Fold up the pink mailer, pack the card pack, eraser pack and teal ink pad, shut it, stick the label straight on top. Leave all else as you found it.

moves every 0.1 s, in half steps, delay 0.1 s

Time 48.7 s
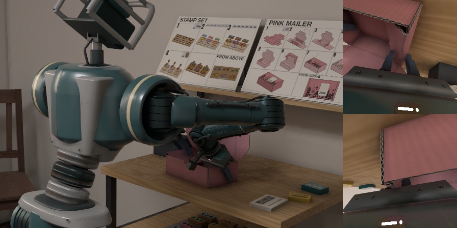C511 R550646698546580539435500576009e567576621 L516638737558579518447520583030e416586754

R502512499 L496534509518484509490
L493524511517484513491
L489520512515484514490
L491516510510488511490
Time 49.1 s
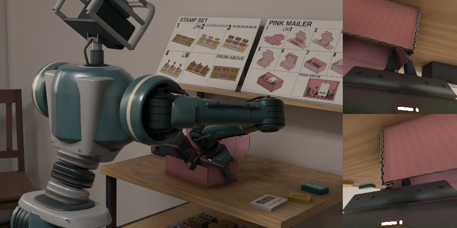C511 R550646698546580539435500576009e567576621 L516642738550579536437504578021e424587753

L493508511502494507491
hold
L496502507501500504495
hold
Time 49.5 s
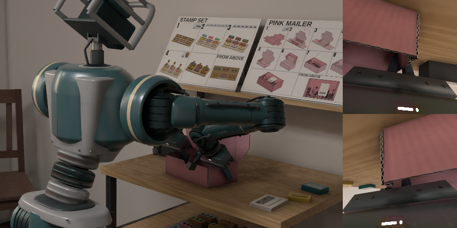C511 R550646698546580539435500576009e567576621 L515643738546579539435501576011e425587753

hold
L498502506499498502500
hold
L498506506
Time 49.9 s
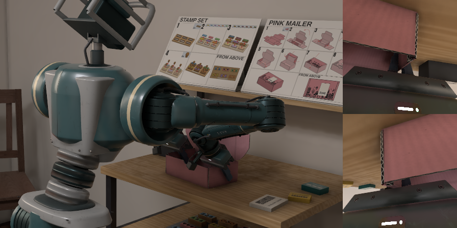C511 R550646698546580539435500576009e567576620 L515643738546580539435500576009e425587753

L498520506
L499536504
L499552504
L499558504
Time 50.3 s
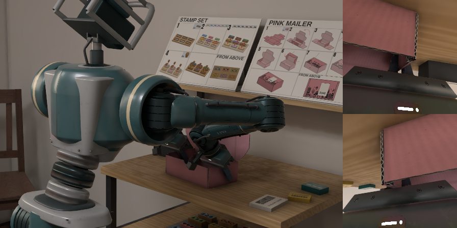C511 R550646698546580539435500576009e567576621 L515644739547579541435500576009e425589752

L497548503
L497542503
L497526503
L499514504
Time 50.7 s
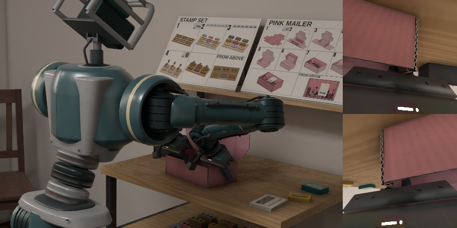C511 R550646698546580539435500576009e567576621 L515646739546579540435500576009e425589752

hold
hold
hold
hold
hold
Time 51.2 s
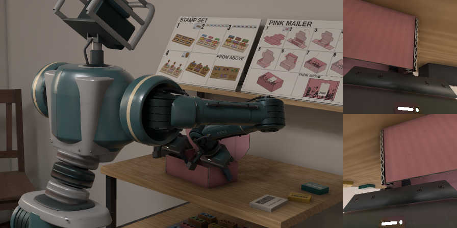C511 R550646698546580539435500576009e567576621 L515646739546580540435500576009e425590752

hold
R502504501500500500521 L503504505500500500521e502494501
R501496502 L505496503
R498482499 L500482500
R493466494 L493466494499500502500
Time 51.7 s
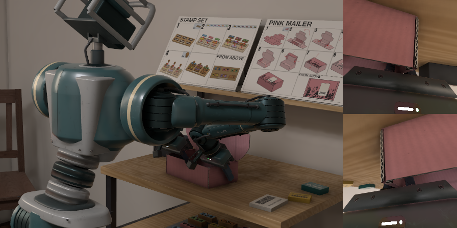C511 R550644698546580539435500576030e567575620 L515644739546580539435500576029e425588752

R492446492498498501500 L493448496497500503500
R496434493494496507500 L496436499494500507500
R504424485489494510500 L498428501494500507500e502458507
R513428468486494513540 L495424505494500507470e500450506
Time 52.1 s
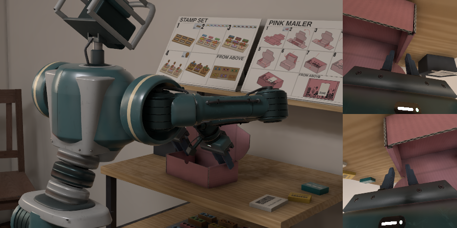C511 R549630696542583537433501574030e568566616 L514631738543583537435500576030e425581754

R531454438483492516540 L480414513491500510500
R551488410481490518540 L464406526488502513500
R559514395481490518540 L442416541487502517500
R559528394483490518540 L422434552485500519500
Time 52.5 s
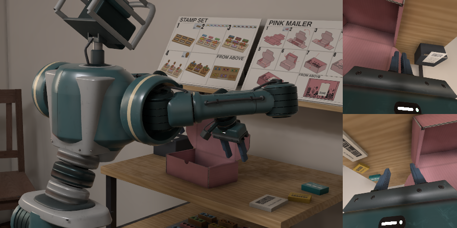C511 R559625678528592527428501570062e571563595 L506612744535589530435500576000e418570755

R559536395483490516539 L409448561484500521500
R560538398481492516500 L412458560485500519500
R558540397481492516500 L445476537491500512500
R554538405484492514500 L480494513
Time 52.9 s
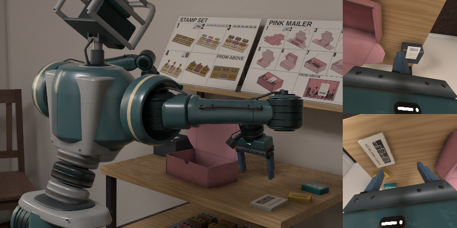C511 R571633656514598516424500565098e567567573 L489602755524595520435501576000e404567755

R534524441489494510500
R512508478
hold
R499500502
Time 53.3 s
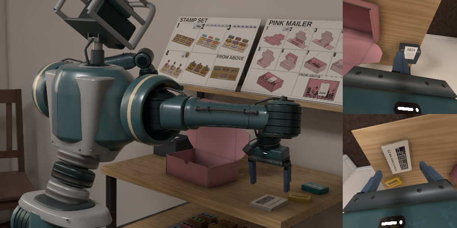C511 R576636648510599512422500563101e566568568 L489603755524595520435500576000e404567755

hold
hold
hold
hold
R501522498e500498500
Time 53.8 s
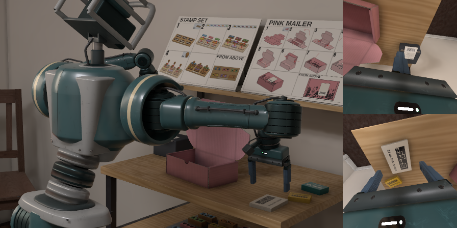C511 R576636648510599512422500563101e566568568 L489603755523595520435500576000e404567755

R501544496
R501552496
R501548498500500500493
R500534500
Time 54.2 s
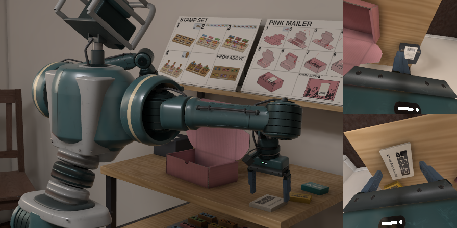C511 R576646647510599512422500563101e566570569 L489603755523595520435500576000e404567755

R500520500
R500508500
hold
hold
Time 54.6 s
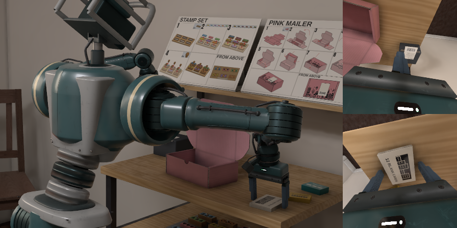C511 R576649647510599512422500563094e566571570 L489603755523595520435500576000e404567755

R500500500500500500476
hold
hold
hold
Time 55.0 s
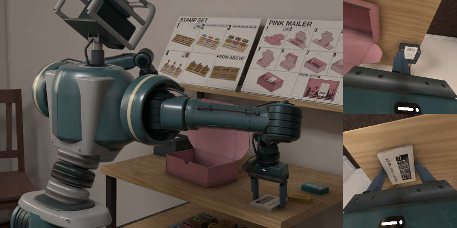C511 R576649647510599512422500563074e566571570 L489603755523595520435500576000e404567755

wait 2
R500500500500500500496
hold
R500488500
R498462499
R498458499
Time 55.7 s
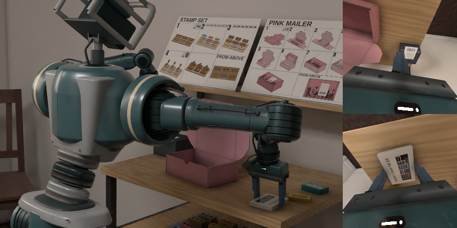C511 R576645647510599512422500563073e566570569 L489603755523595520435500576000e404567755

R500478500
hold
hold
R500498500
hold
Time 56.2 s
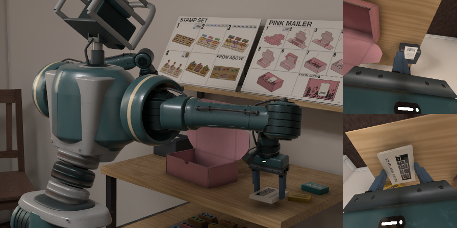C511 R576643647510599512422500563073e566569568 L489603755523595520435500576000e404567755

hold
hold
R472482536500506500500
R443462574500512500500e523480570
